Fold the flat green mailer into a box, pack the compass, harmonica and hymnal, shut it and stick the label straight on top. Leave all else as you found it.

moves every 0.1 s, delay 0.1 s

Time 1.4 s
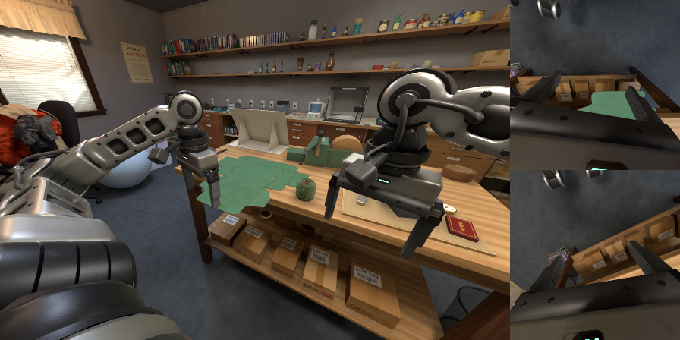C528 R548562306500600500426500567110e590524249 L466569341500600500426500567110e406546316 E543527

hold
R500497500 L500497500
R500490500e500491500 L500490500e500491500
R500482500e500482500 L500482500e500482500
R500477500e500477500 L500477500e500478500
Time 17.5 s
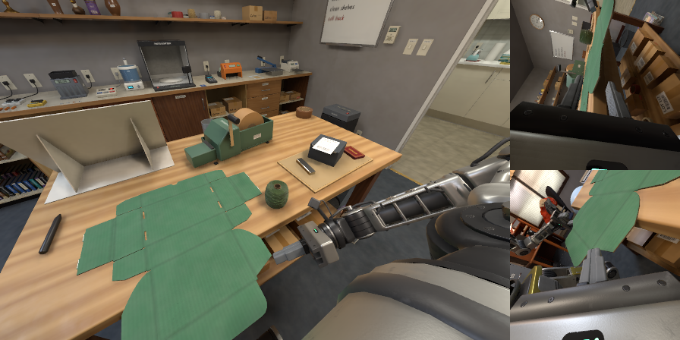C540 R513610296409531474495554584000e610539300 L436614256562507578495600494040e432587151 E469539

E547514
R500500500 E579524
E599531
E599531
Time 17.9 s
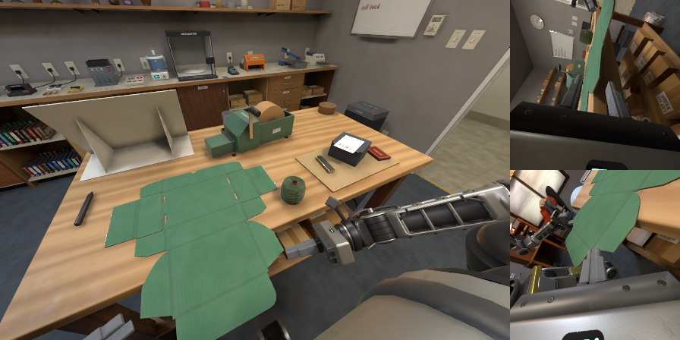C544 R527609292405531494513554583000e623538276 L444613270577507563494600495040e416586168 E481543

E578524
hold
hold
hold
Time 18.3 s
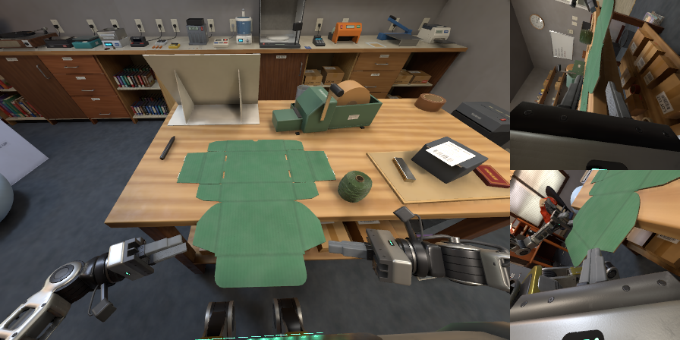C549 R546607282408531525538554575000e632536236 L460611287593507536493600497040e402584199 E499548

hold
hold
hold
hold
L508499504
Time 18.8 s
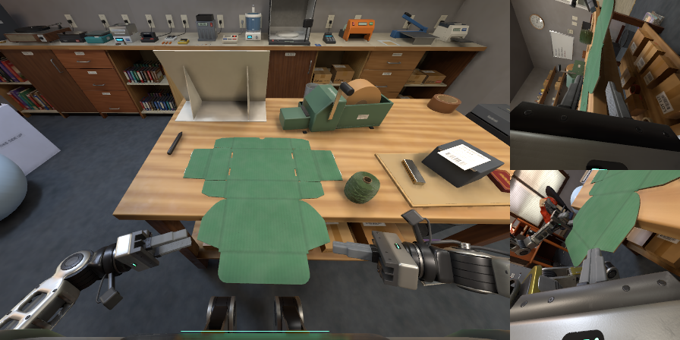C549 R546607282408531526539554574000e632536234 L460611287594507535493600497040e401583200 E500549

L517499508500501500496
L520500509
L520500510
L520500509
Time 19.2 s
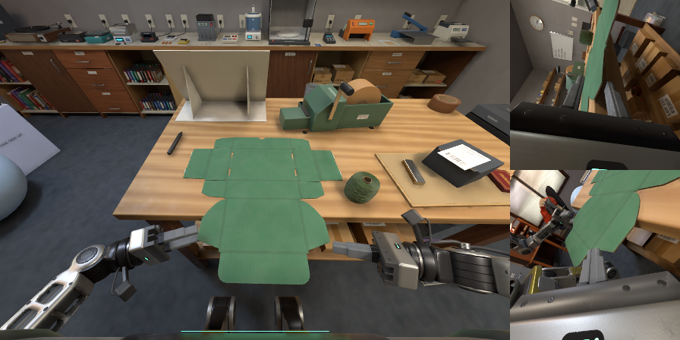C549 R546607282408531526539554574000e632536234 L467611291594507534493600498036e402586203 E500549

L518500508
L511500505
hold
hold
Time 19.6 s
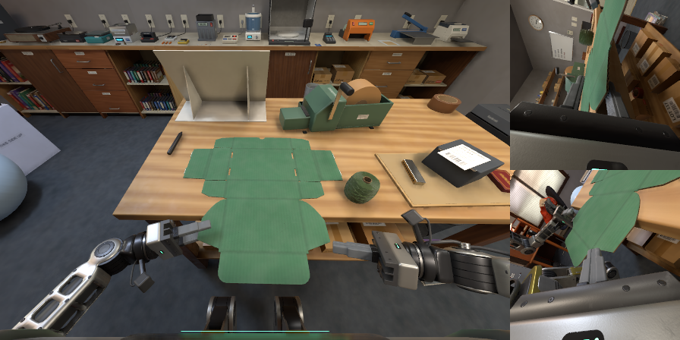C549 R546607282408531526539554574000e632536234 L473611294594507534493600498036e404589207 E500549

L500500500500500500464
hold
hold
hold
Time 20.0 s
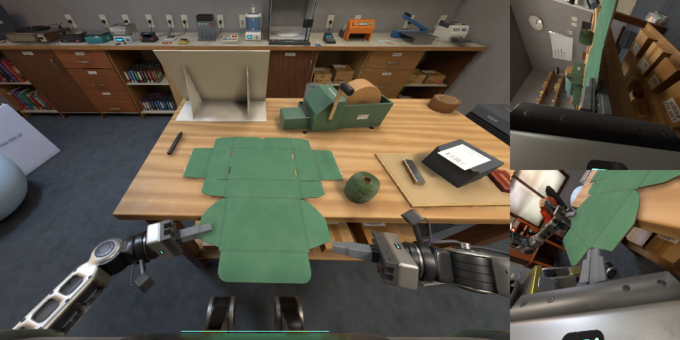C549 R546607282408531526539554574000e632536234 L474611294594507534493600498002e404589207 E500549

L498500499
L491500494
L483500487
L480500484
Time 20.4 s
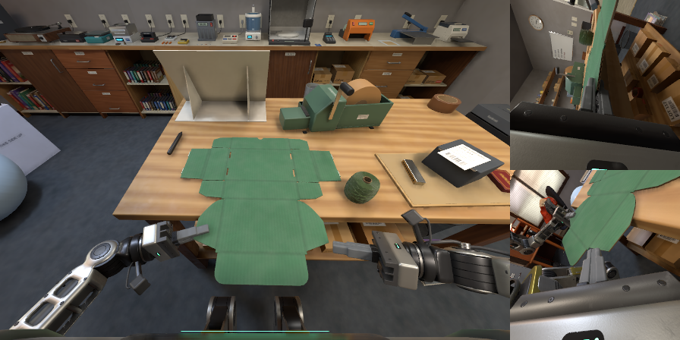C549 R546607281408531526539554574000e632536234 L471611292594507534493600497002e404589206 E500549

L480500484
L480500484500499500500
L481500485
L489499491e497492493
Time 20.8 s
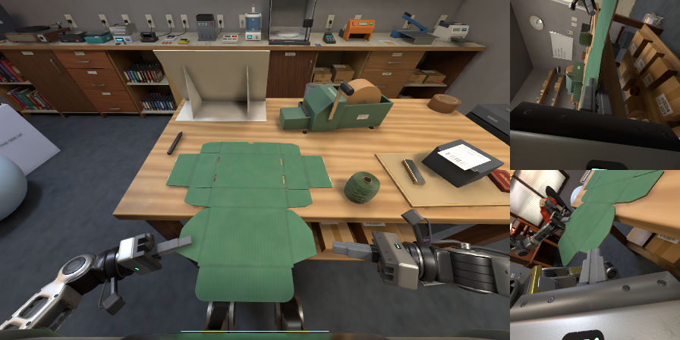C549 R547607282408531526539554574000e632536234 L462611285594508535493600497002e402583199 E500549

Le497496499
L500500500
hold
R500502500499501500500 L500500500500500500528
R498512500496502503500
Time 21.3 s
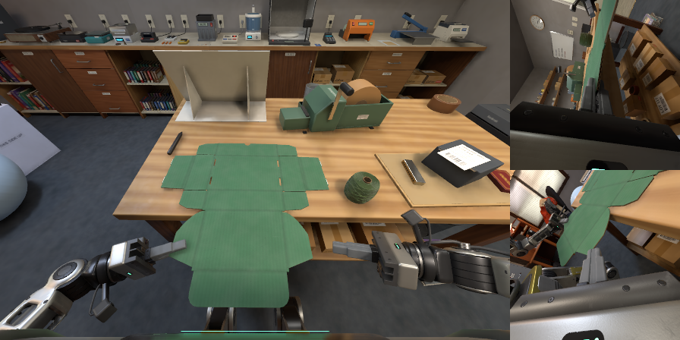C549 R546607282408531526539554574000e632536234 L460611283594507535493600497002e402581197 E500549

R496523500493503506500 L497500500
R496528501491503508500 L484500495
R497527501491503507500e494521526 L470499489500500501506
R498517500495502504500 L467488488498500506500
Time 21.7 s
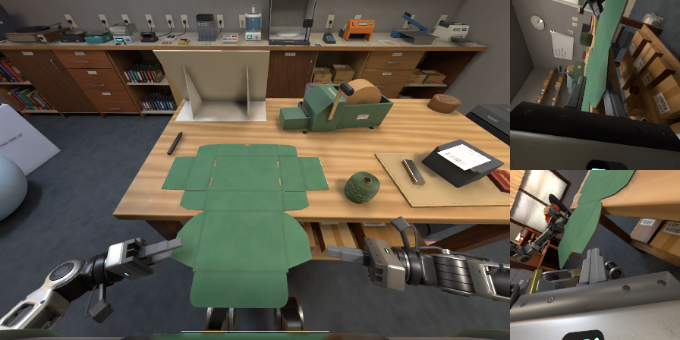C549 R545615282407526526537564567000e631543242 L457610282594507535493600497030e401580196 E500549

L472475491495500512504
L478464499493501518500e482467490
L480459507493501521500e488479497
L479459514492500522500e487490509
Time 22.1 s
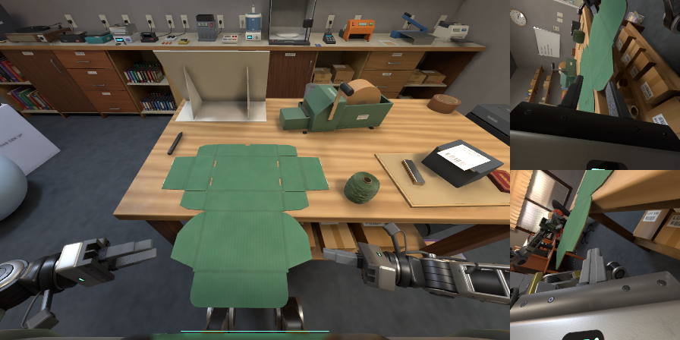C549 R545619282407524527536568564000e630546246 L444601279591526533476597491040e394567191 E500549

L478460519492500522500e483498523
L476460522493500521500e478498535
L477463520493499520500e474487539
L486477512495499512500
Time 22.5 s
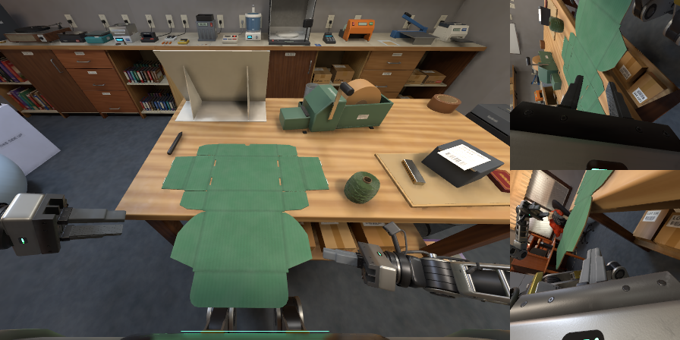C549 R545619282407524527536568564000e630546246 L434583286577558528446582481040e386564200 E500549

R500500500 L496492504
L500499500500500500500
hold
hold
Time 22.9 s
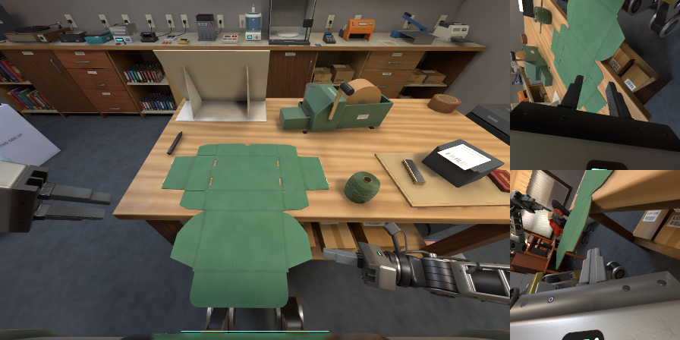C549 R545619282407524527536568564000e630546246 L431576289569567526437574477040e382560207 E500549

L500501502501500500500
L499501505502499500500
L497502509504498500500
L496503514506497500500
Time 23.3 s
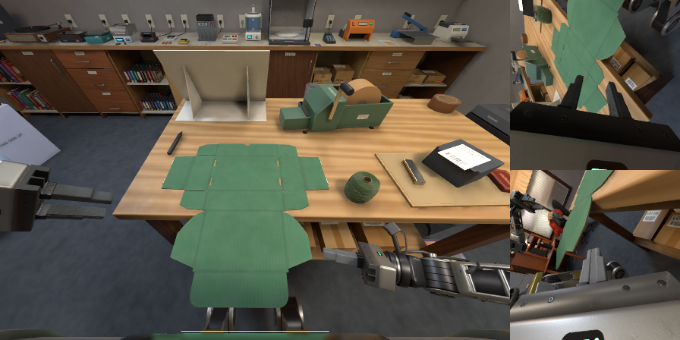C549 R545619282407524527536568564000e630546246 L431577290569567527437574477040e382560207 E500549

L495503519508496500500e503508504
L493503523509496501500e503511506
L491504527511495501500e503511507
L490505532513494502500e503512507
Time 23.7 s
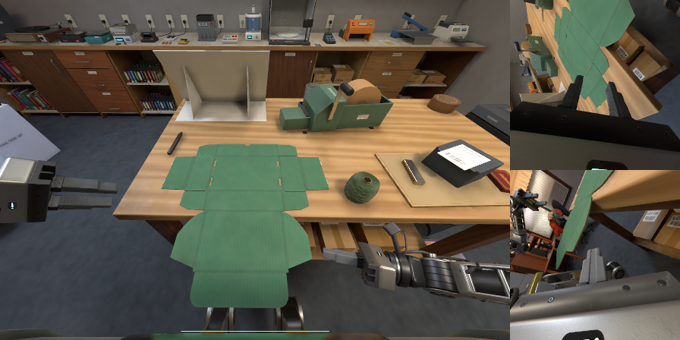C549 R545619282407524527536568564000e630546246 L428578298567564538438576483040e382563208 E500549

L489504535515493503500e504513509
L488504538516493504500e505514510
L487504541518493505500e505515513
L486503544519492507500e505516515
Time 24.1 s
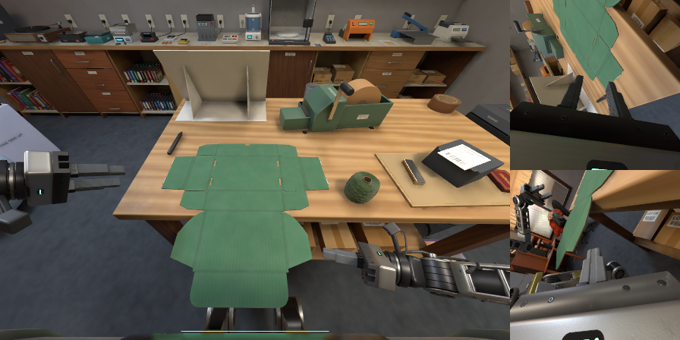C549 R545619282407524527536568564000e630546246 L423580313560556557436576493040e384569213 E500549

L487501545520492509500e506516517
L488499546522493510500e507516519
L490497547523494512500e508516522
L494494547524494514500e508515524
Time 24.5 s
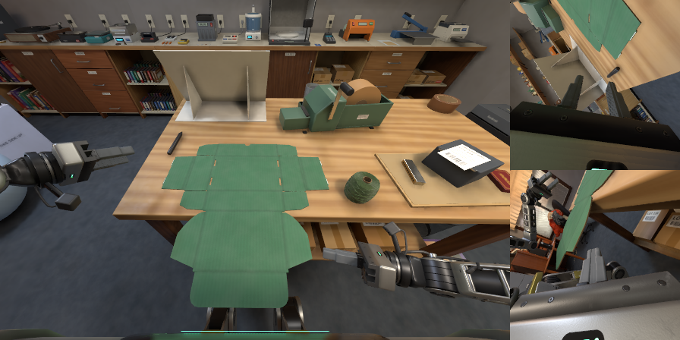C549 R545619282407524527536568564000e630546246 L418581333547542578426567508040e386575220 E500549

L499490546525495516500e509513527
L504486545526496519500e509512529
L509481543527496521500e509510532
L515476540528497522500e510508533
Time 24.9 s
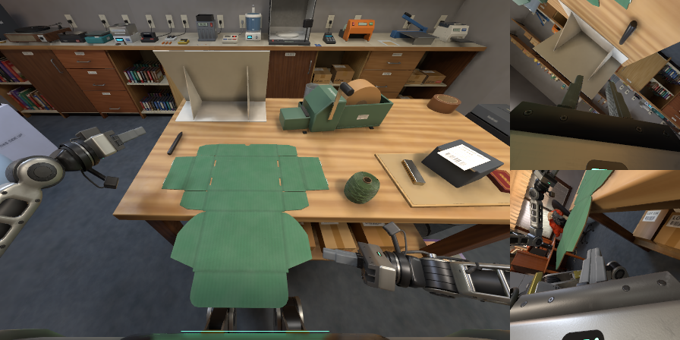C549 R545619282407524527536568564000e630546246 L417577353533520592412541523040e390581233 E500549

L520470537529498524500e511505535
L525464534530498527500e512502537
L532460529531499528500
L539456523532500529500
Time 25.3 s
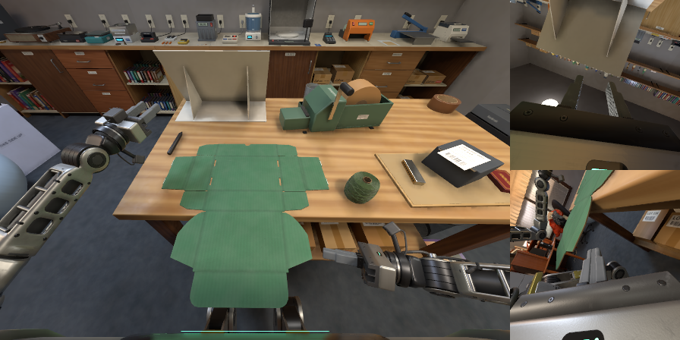C549 R545619282407524527536568564000e630546246 L425564370528490596404495528040e394583248 E500549

L547454517533500531500
L555454510535502532500
L561457503535504532500e514485539
L565462495536505532500e515483537
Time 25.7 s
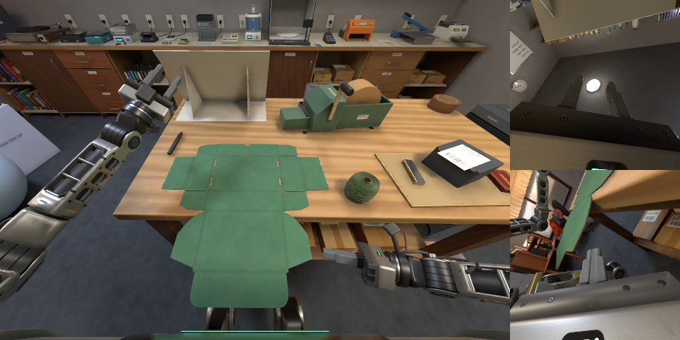C549 R545619282407524527536568564000e630546246 L445545378541461582420442512040e399579266 E500549

L568469488537506532500
L567477482537507533500
L565486479536509533500
L560495477535510533500
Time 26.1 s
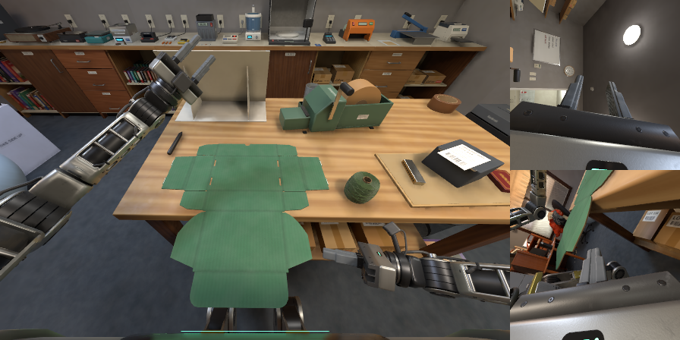C549 R545619282407524527536568564000e630546246 L478530373574452547462413470040e407567285 E500549

L552504476535511533500
L543512477533511532500e510466522
L534519481531512532500e509462519
L524523485529512531500
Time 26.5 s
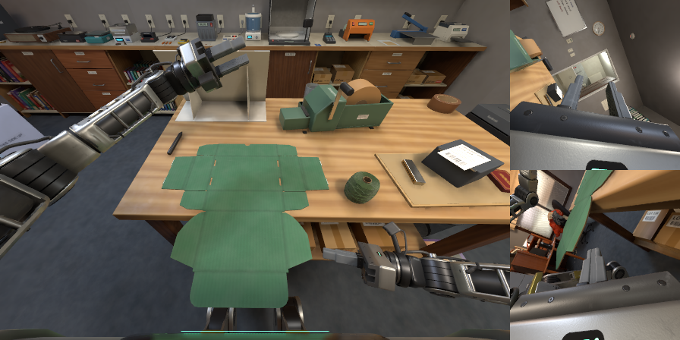C549 R545619282407524527536568564000e630546246 L498532364595475517492425435040e410557292 E500549

L514525489527512530500
L504526493524511530500
L496524497521510529500
L489521501519509527500e507469506
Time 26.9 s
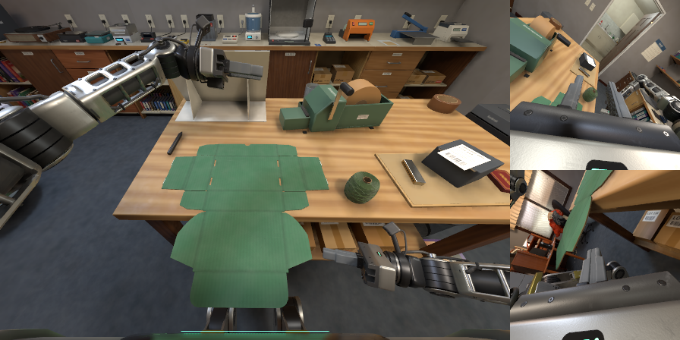C549 R545619282407524527536568564000e630546246 L505543359598518498506457410040e415543298 E500549

Re500499501 L484518504516508525500e507470504
L481514505514508523500e508474504
L480510506512506521500e507478503
L479506507510505518500e505480500
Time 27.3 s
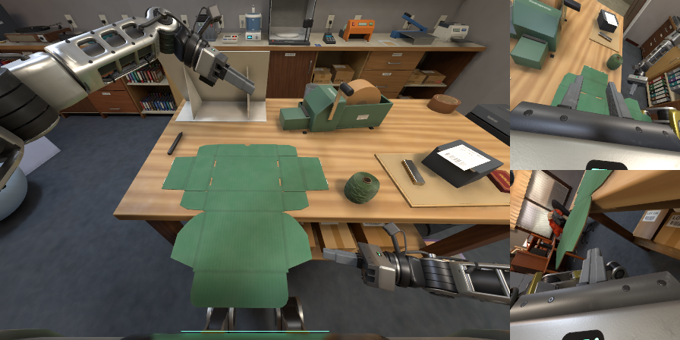C549 R545620282407524527536568564000e630546246 L498551360583555495505484401040e418531300 E500549

L480504506507504516500
L483502505506503513500
L486501505505502510500
L490501504503501507500
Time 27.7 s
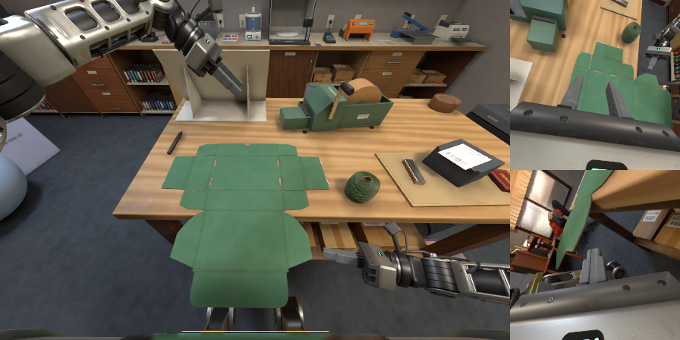C549 R545619282407524527536568564000e630545246 L490552363567574498501497400040e420522301 E500549

L495500502501501504500
L498500500501500502500
hold
L500500500500500500500
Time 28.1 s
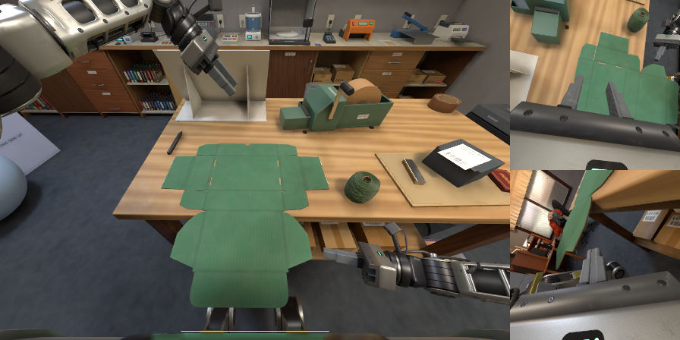C549 R545619282407524527536568564000e630545246 L487553364562579500500500400040e420521300 E500549

hold
L500502500500500500514
L500517500500500496500
L499536500499500493522
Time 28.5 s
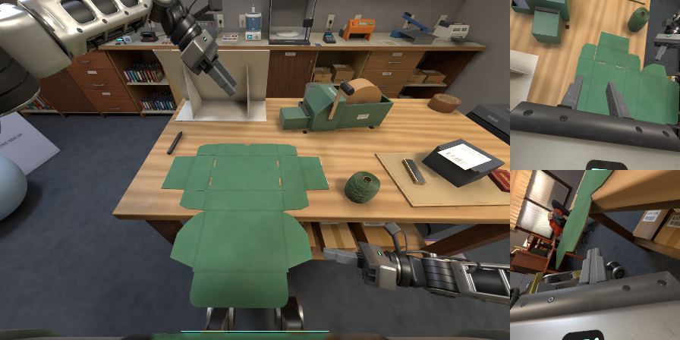C549 R545619282407524527536568564000e630545246 L487553364562579500500500400046e420521300 E500549

L498546500499500491500
L499545500500500490514
L499545500500500491500
L499545500500500491514
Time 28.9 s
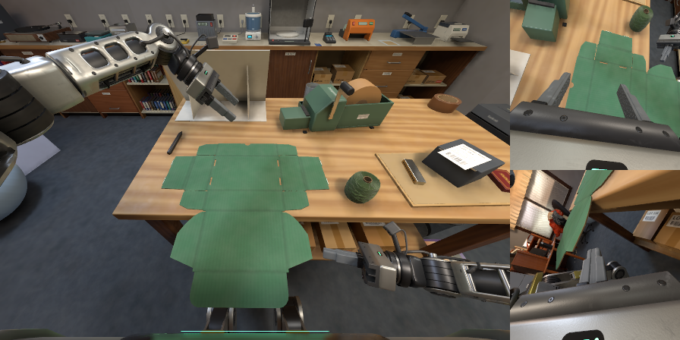C549 R545619282407524527536568564000e630545246 L486573364572569499500500400082e415537299 E500549

L499545500500500491500
L499545500500500491514
L499545500500500491500
L499543500500500491500
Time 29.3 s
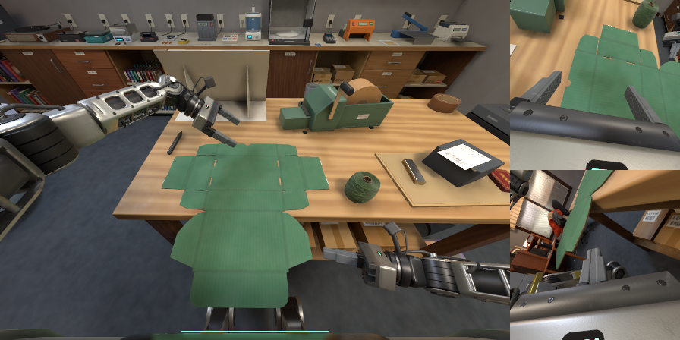C549 R545619282407524527536568564000e630545246 L486590364580560499499500400110e416548298 E500549

L500528500500500494500
L500510500
hold
hold
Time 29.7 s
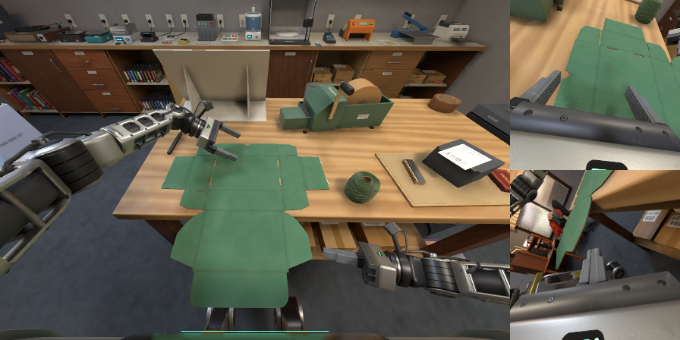C549 R545619282407524527536568564000e630545246 L486603364585553499499500400110e420557297 E500549

R493501500 L497509499
R487503500 L496517498500499500500
R482503500 L497517498
R480501499499499500500 L499513499
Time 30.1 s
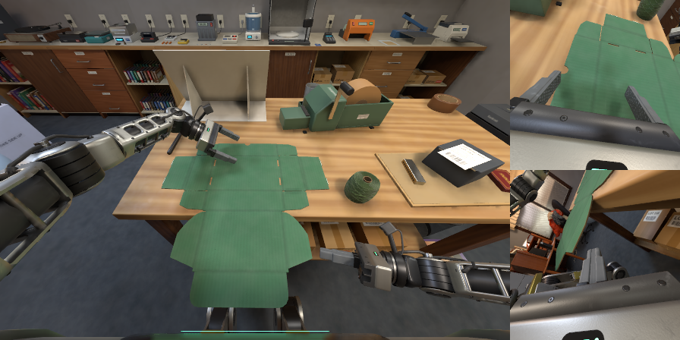C549 R541620282407524527536568564000e629548248 L484607363585553500500500400110e420559296 E500549

R479500500 L500511499
R479500500500500500500 L500509500
R479500500 L499510500
R481500500 L498513500
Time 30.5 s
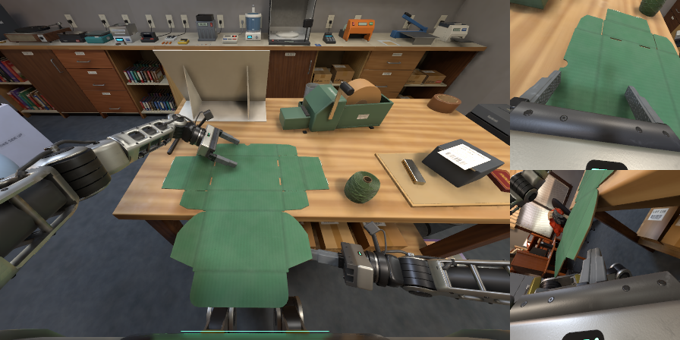C549 R533620282406524526535569564000e627551251 L485610364585552500500500400110e422561296 E500549

R488500501 L499514499
hold
hold
hold
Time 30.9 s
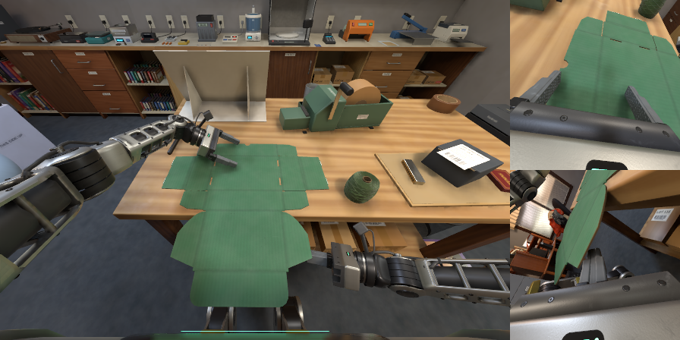C549 R527620282407524526535568564000e626554253 L485610364586550500500500400110e423561297 E500549

R500500501
hold
R500500502
hold
R500501502
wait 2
R499484500
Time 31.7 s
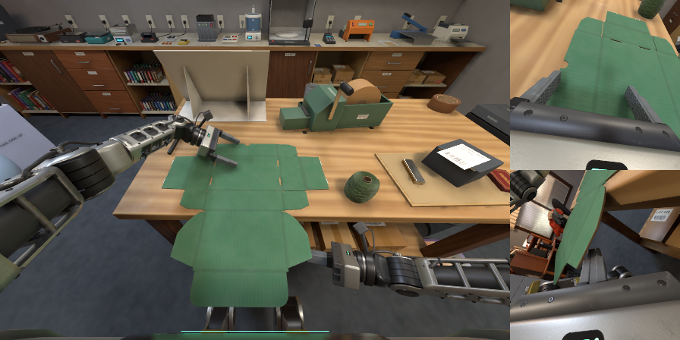C549 R527620282407524526535568564000e626554253 L485610364586550500500500400110e423561297 E500549

R499468500 L498515499
R499462505500501500500
R499464511500502501500
R498467518500504502500
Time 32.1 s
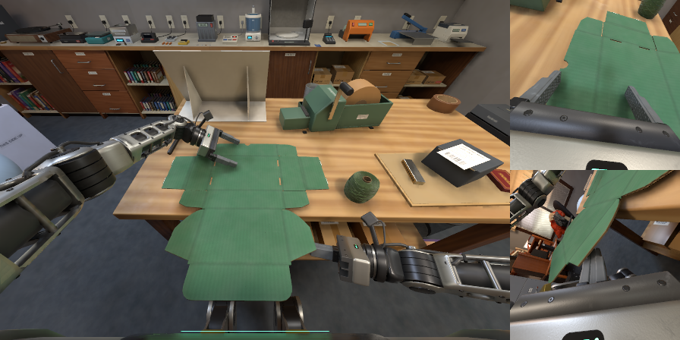C549 R527607283407524527536568563000e629548249 L485610364587550500500500400110e423561297 E500549

R496471524501506502500e500492500
R495477531501507502500
R494483536500508502500
R494490540500511501500
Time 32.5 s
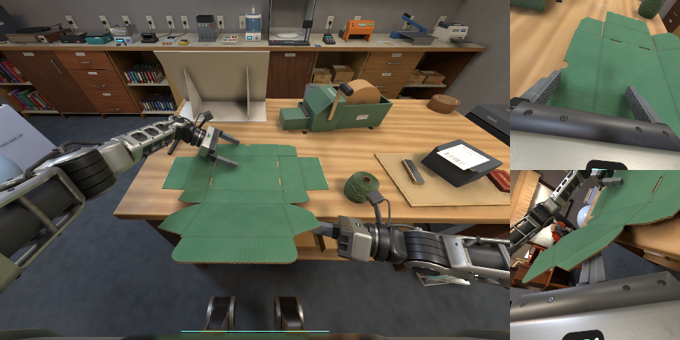C549 R525596294409521536540569561000e630544248 L485610364587550500500500400110e423562297 E500549

R493495539500512500500
R492498528500508499500e494525500
R493500516500505499500e495528489
R498501510499504500500e495528481
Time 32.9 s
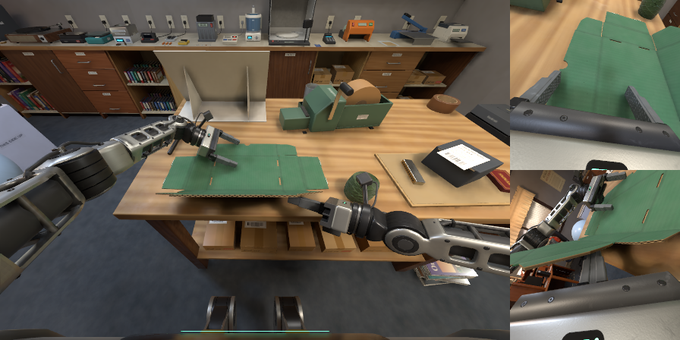C549 R522593307414522547548569555000e628551250 L485610364587550500500500400110e423561297 E500549

R496499507e492531479
R490497506501500501500e486539478
R493498509501502500500e480544473
R505503513499506498500e478541467
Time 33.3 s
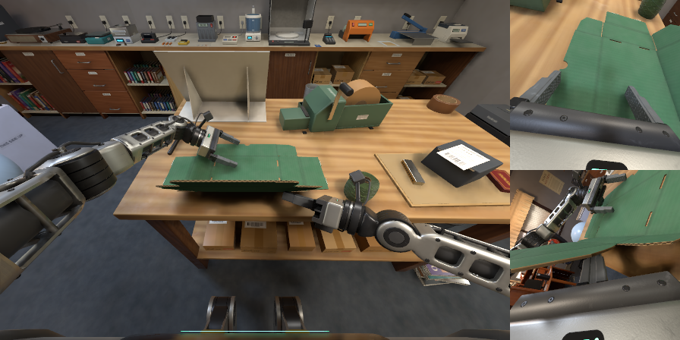C549 R518593308415521548548569554000e624566242 L485610364587550500500500400110e423561297 E500549

R508505514499507498500e481529475
R503504512500506499500e485520488
R498502511500504499500e486517495
R495504516500503495500e483520503
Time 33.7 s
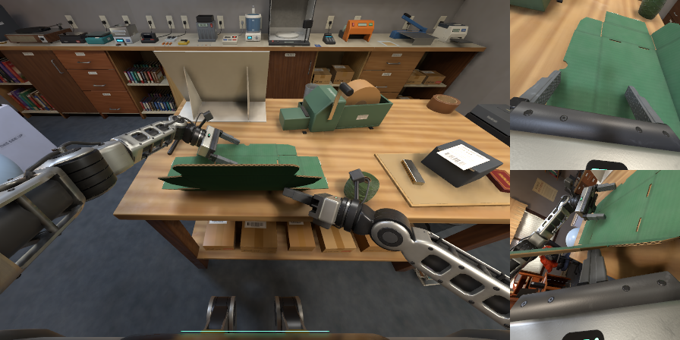C549 R520595313420524555554568549000e616579232 L485610364587550500500500400110e423562297 E500549

R492508525500503489500e477524516
R492509530502501482500e478521529
R494508529505497476500e484512538
R494510526507491471500e492499547
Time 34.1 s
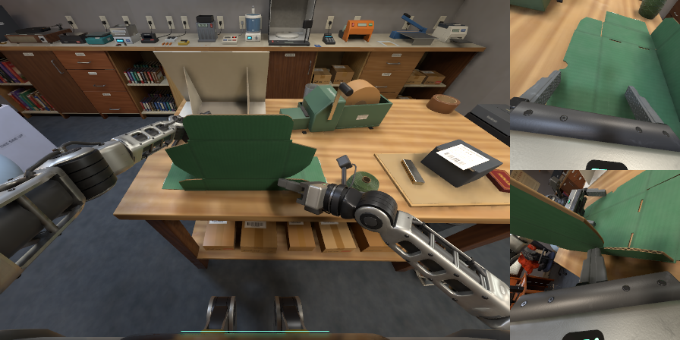C549 R518597322427538557568555549000e608588238 L485610364586550500500500400110e423562297 E500549

R497507526509486470500e503481556
R499507525509483472500e510467557
R500509524509482476500e509462551
R501508518506486483500e505471534
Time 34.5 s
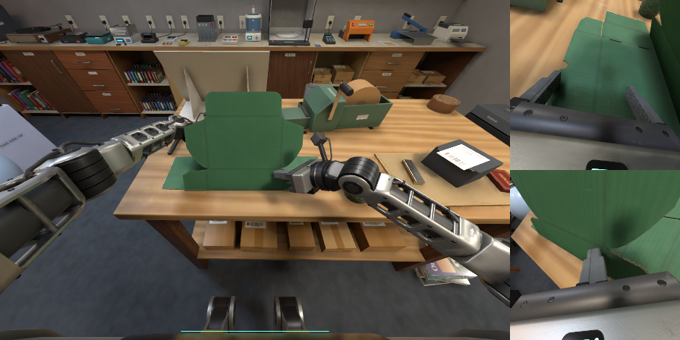C549 R516600332437560550570517569000e608581259 L485610364586550500500500400110e423562297 E500549

R502504510e502486515
hold
hold
R502501502500502501500
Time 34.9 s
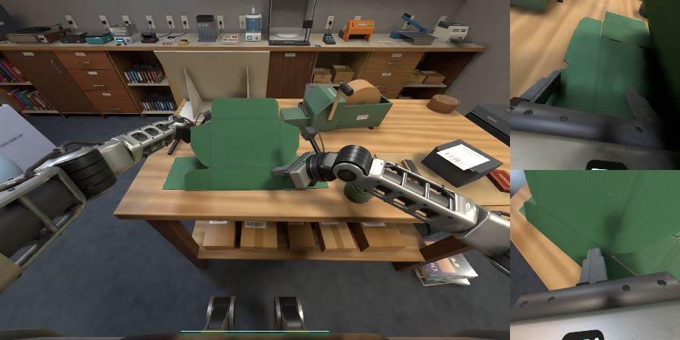C549 R516601335439564546565507576000e609574268 L485610365586550500500500400110e424562297 E500549

R502497492496509511500
R504492481493517521500
R509492470493518522500
R516493465495516517500
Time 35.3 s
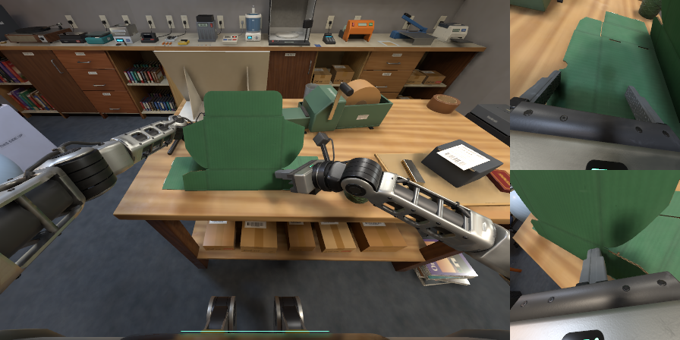C549 R519598327435553554574529560000e613576256 L485610364587550500500500400110e423562297 E500549

R526493465495510509500
R534494468493504501500e532459468
R537494473489497496500e533439483
R537493476486493494500
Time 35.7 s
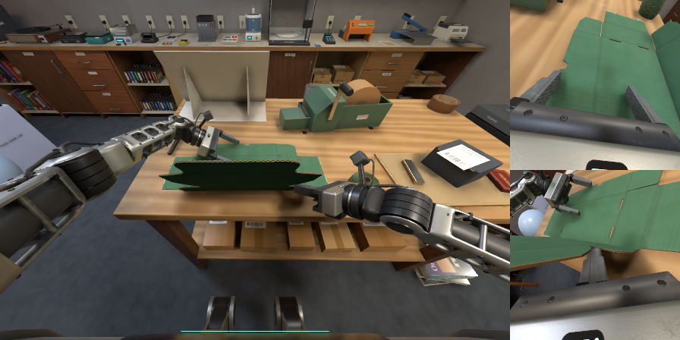C549 R530596314437554556577538551000e623568243 L485610364587550500500500400110e423562297 E500549

R538492481484494493500
R539492483482495492500
R535492488480497491500 L499511499499500507500
R526493499478503488500 L503502501498498514500
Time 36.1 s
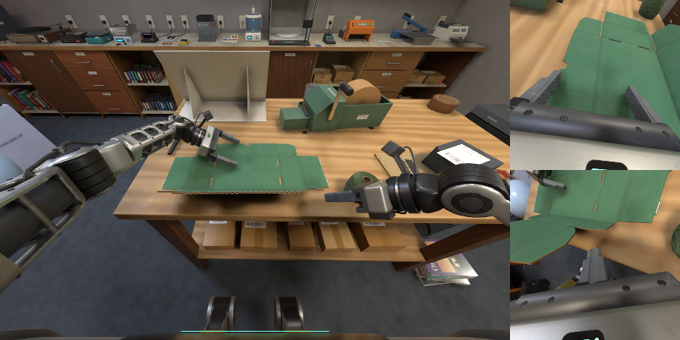C549 R547592306440572535578542547000e632538239 L485610364586551500500500400110e423561297 E500549

R518495508475509486510e493538529 L508493504497497520500e496471509
R509496515475513484508e483550550 L513491508496496526500
R501497520477514482521 L516493510496495530500
R489502525482513482500 L513503509497495526500
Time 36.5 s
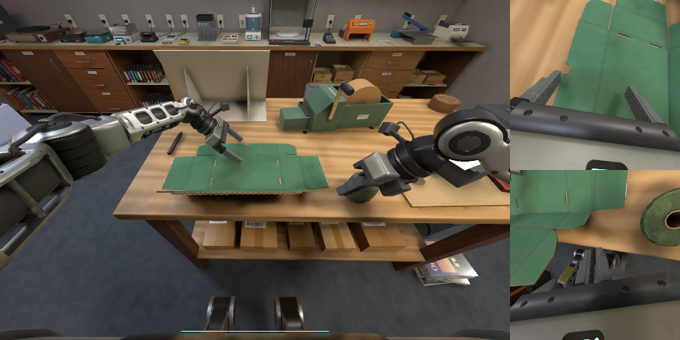C549 R553590309461591513591536521006e628549250 L489608366565576501506496400110e424551300 E500549

R475506529489510482540 L506511507499497517500
R465509529496506484500 L501512497499500511500
R461511528502503487526e457502548 L499506485499502510500
R460513525505501489500e460496540 L498502477499503511500
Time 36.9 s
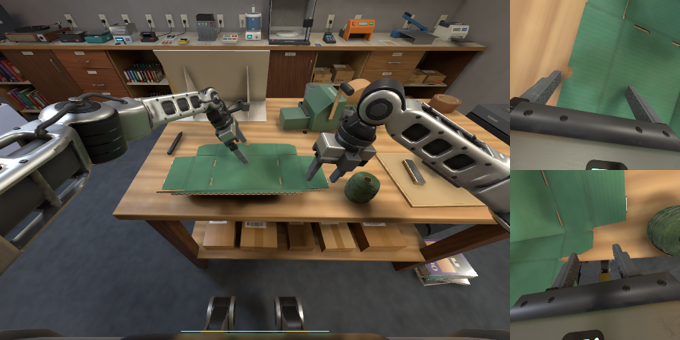C549 R540594323488599505599512504083e605561283 L491611366542591500510495401110e435543304 E500549

R459514523506500490514 L497502475499504511500
R457516516508500493500 L497502476499504510500
R456518507509500496506 L496502477499504510500
R459518499510500498500 L481500485498503517500
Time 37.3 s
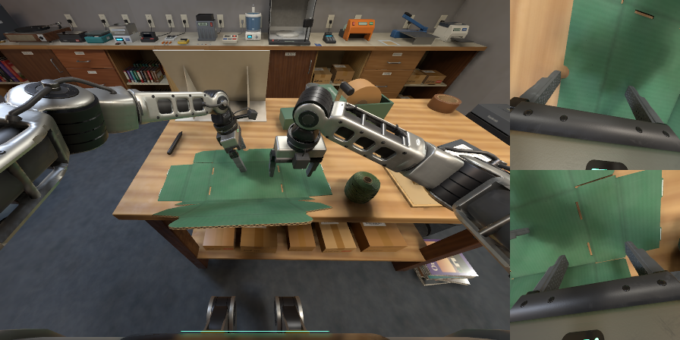C549 R521600329499599515600501504103e587563294 L490612355527596498505497400110e431537304 E500549

R463517495510500500507 L459498498498502526500
R466516493509500501500 L463497504499501521500
R467515492508500500500 L484498503499500509500
R476510495506499500500
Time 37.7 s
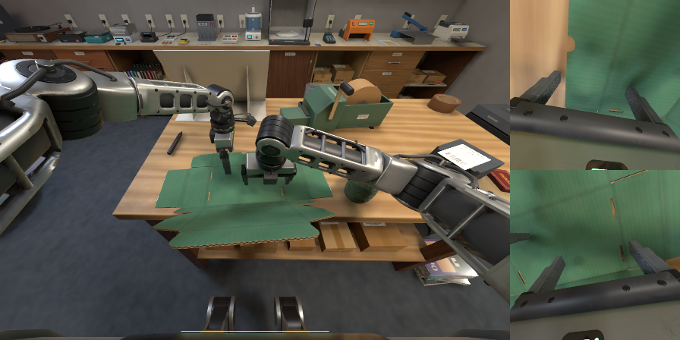C549 R508607327499596527600500504110e579567296 L477611355501600496504496400110e433532305 E500549

R490505498
hold
hold
hold
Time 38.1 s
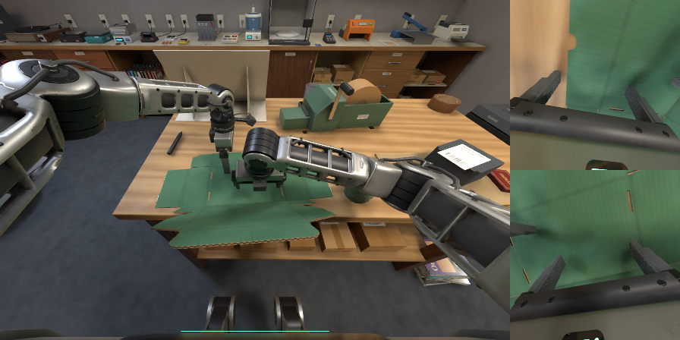C549 R503608326499595531600500504110e574568296 L477611355500600495505495400110e434532305 E500549

hold
hold
R501500499
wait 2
R500508500500499500500 L498501500500499500500
R500515501500498500500 L497502500499498500500
